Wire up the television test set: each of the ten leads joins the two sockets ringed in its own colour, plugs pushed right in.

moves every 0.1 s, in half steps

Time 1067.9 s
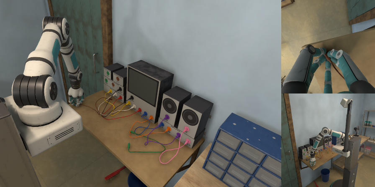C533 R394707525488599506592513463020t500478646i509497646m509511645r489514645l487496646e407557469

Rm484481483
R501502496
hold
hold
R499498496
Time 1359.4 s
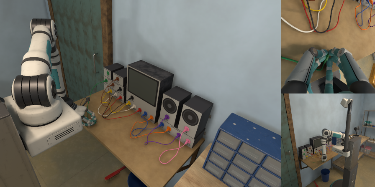C533 R436706477570571506486522403016t500484646i515495647m510513647r495514646l488492646e394560468

Rr487498503l491509503
Rr486498503l490509503
Rr486498504l489510503
Rr485498504
Rr484498504l488511503
R503502497r483498503
R503496497r482498503l487512503
R503488497r482496503l488512503
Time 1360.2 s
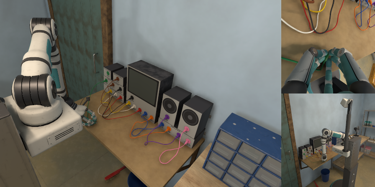C533 R436705477570571506486522403018t500484646i515495647m509513647r491515648l483494648e394559467

R500482497r484495502l490512502
R497486497r487494500l494512500
Rr492492498l499511499
Rr495491497l503510497
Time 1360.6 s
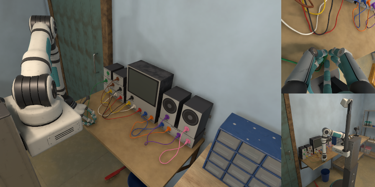C533 R436703477570571506486522403022t500484646i515495647m509513647r482517650l475496651e394556466

Rr497489496l505510496
Rr499489496l507510496
Rr500488495l508509495
Rr502487495l510509495
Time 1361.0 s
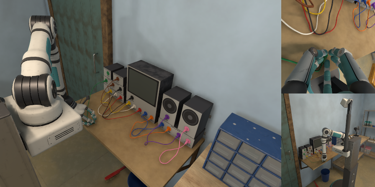C533 R436703477570571506486522403021t500484646i515495647m509513647r484517649l477496650e394556466

Rr503487494l511509494
Rr503486494l512509494
Rr503486494l512509493
Rr503486494l512509493
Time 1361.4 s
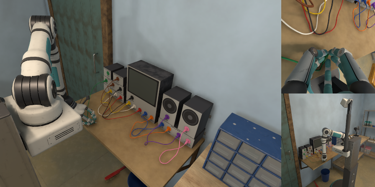C533 R436703477570571506486522403018t500484646i515495647m509513647r489515648l482494648e394556466

Rr502486494l511510493
Rr501486494l510511493
Rr500486494
hold
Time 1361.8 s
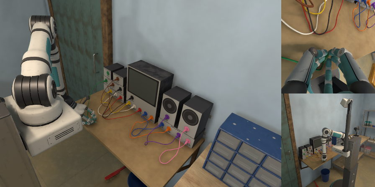C533 R436703477570571506486522403017t500484646i515495647m509513647r492514647l485493647e394556466

Rr499486494l509512494
R501496499
R501494501r499485494l508513493
R498482510r498485494
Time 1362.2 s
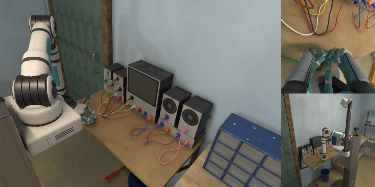C533 R436702477570571506486522403016t500484646i515495647m509513647r492514647l486493646e394556466

R497470520
R495458527500498500500l508514494
R495450532500496500500
R492448535500494500500r497484494l507514494
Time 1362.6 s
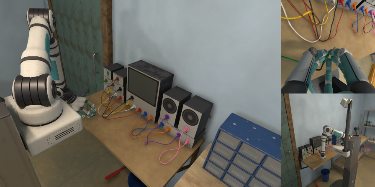C533 R435692484570572507488521403016t500484646i515495647m509513647r492514647l486494647e395548463

R492448538501494499500
R492448541501492499500l507515493
R492450541500492500500r496484493
R492452541500492500500r496483493
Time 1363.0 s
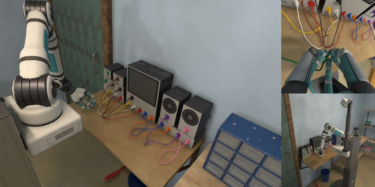C533 R433681494569571511494522403016t500484646i515495647m509513647r492514647l485494647e397540458

R492454544500490500500l507516493
R491456545501488499500
R489458546501486499500
R489462549500484500500r495483493
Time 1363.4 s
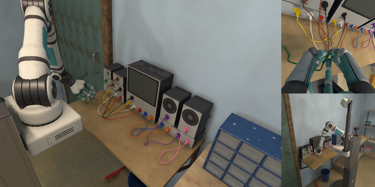C533 R430672505568571518503522402016t500484646i515495647m509513647r492514647l485494647e398535454

R489462552500482500500r495482493l507517493
R491466551501480499500
R490468554501480499500
R492472555500480500500
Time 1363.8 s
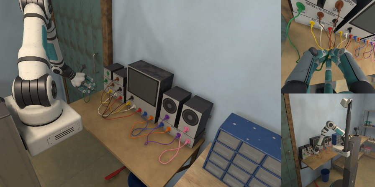C533 R428665518565571528518522404017t500484646i515495647m509513647r491514647l485494647e399532452

R493476554500478500500r495481493l507518493
R496478557501476499500
R499478557501478499500
R503480558501478501500l508518492
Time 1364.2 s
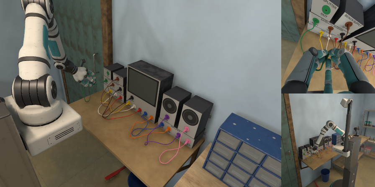C533 R427661531560570539534521408017t500484646i515495647m509513647r491514647l484494647e401531452

R507484560501478501500r496480492
R514488558501480499500l509518491
R520490558501482499500r496479491
R527492554501486501500
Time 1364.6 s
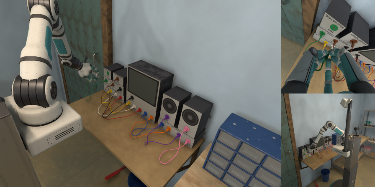C533 R430658545553570547547522414017t500484646i515495647m509513647r490514647l484494647e405533454

R533494552501488501500
R536496549501488499500
R539498546501490499500r496478490l510518490
R535498539
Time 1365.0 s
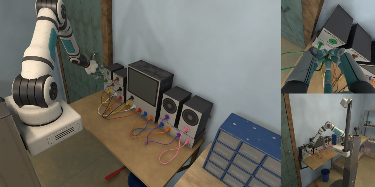C533 R438658557550570551553522418017t500484646i515495647m509513647r490514647l484494647e410536457

R531500529501496501500l510519490
R521498519
R513496507r496478490l511519490
hold
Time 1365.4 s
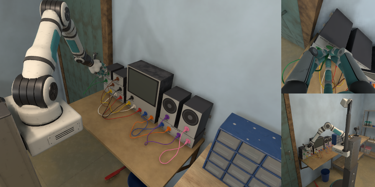C533 R442658561549570552554522419017t500484646i515495647m509513647r491514647l484494647e413539459

R500498497r496477489
Rl511520489
hold
hold
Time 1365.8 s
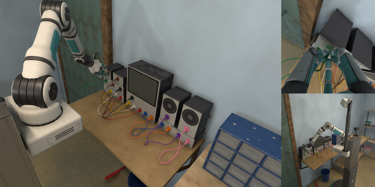C533 R442659561549570552554522419017t500484646i515495647m509513647r491514647l484494647e413539459

Rl512520489
Rr496476489
hold
hold
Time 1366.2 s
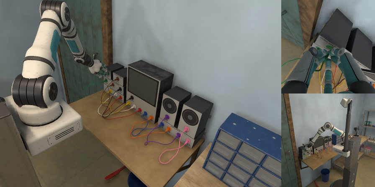C533 R442659561549570552554522419017t500484646i515495647m509513647r491514647l484494647e413539459

Rr496476488l512521488
hold
Rr496475488l513521488
hold
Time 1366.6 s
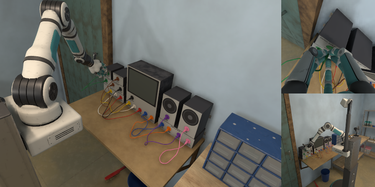C533 R442659561549570552554522419017t500484646i515495647m509513647r491514647l484494647e413539459

hold
hold
R504498499503498494500l513522488
R506498503506496492500r496474488
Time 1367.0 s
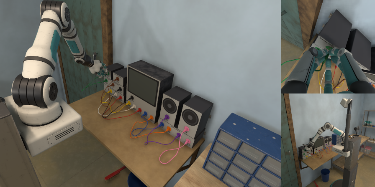C533 R443659561550568553555522420017t500484646i515495647m509513647r491514647l484494647e413539460

R506498503504496496500
R504496501r497474487l514522487
R504496501
R506498503r497473487
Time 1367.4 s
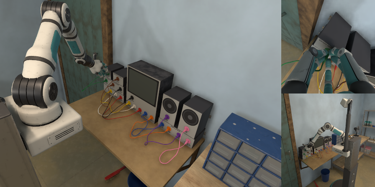C533 R444658563550567555557523421017t500484646i515495647m509513647r491514647l484494647e413540460

hold
R503496500
R503496500r497473486l514523486
hold
Rr497472486l515523486
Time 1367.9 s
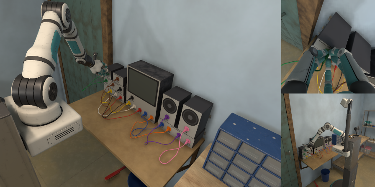C533 R444658563550567555557522421017t500484646i515495647m509513647r491514647l484494647e414540460

hold
hold
R504498499504500496500r497472485
R504498499509500492500
R501498499510500490500l516524485
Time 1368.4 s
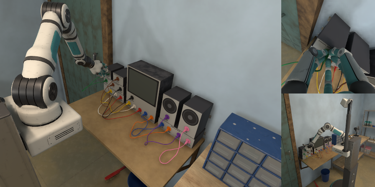C533 R444659563552563557557523422017t500484646i515495647m509513647r490514647l484494647e413541461

R503496500510500490500r497471485
R503496500509500495500
hold
R503494500501500499500r498471484
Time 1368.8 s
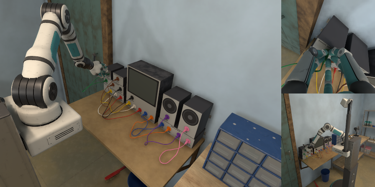C533 R444659563554560559558525422017t500484646i515495647m509513647r490514647l484494647e412542461

Rr498470484l517524484
hold
hold
R504494501506500494500
R504494501510500490500l517525483
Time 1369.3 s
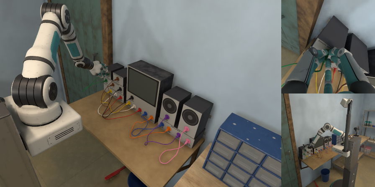C533 R444659563555559560559524423017t500484646i515495647m509513647r490514647l484494647e412542461

R503492503511500492500r498469483l518525483
R504492504510500493500
Rr499469483
Rl518525482
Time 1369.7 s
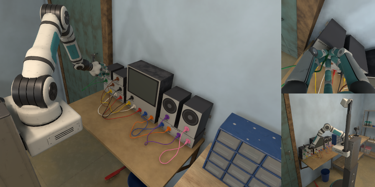C533 R444658563557553563560526424017t500484646i515495647m509513647r490514647l484494647e411543462

Rr500468482
Rl519525482
hold
Rr500468481l519525481
hold
Rr501467481l519526481
Rr501467480l520526481
R508494503
R510494504l520526480
